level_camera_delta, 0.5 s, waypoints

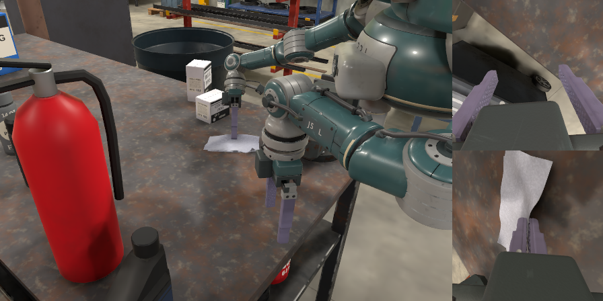R 28 541 962, -2 78 -63, 4 63 78, 2. L 91 429 471, 0 100 0, -13 0 99, 80. Camera 1440, 0 53 85, 100 -1 0

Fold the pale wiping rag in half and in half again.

R500498500500500500510 L500500500
